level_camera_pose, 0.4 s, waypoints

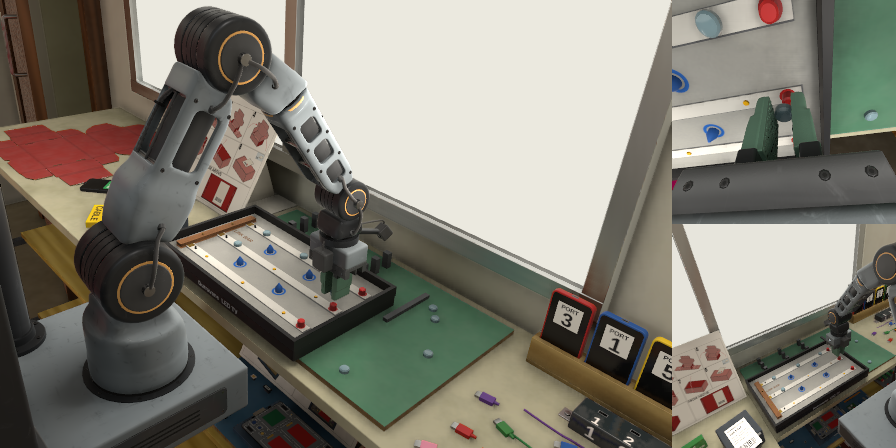R 38 615 914, 1 100 0, 69 -1 -72, 16. Base. Camera 698, 3 47 88, 100 -6 0
R510654478501600500569499428016 B500500500

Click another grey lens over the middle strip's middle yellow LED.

R487654500500600500569500428000
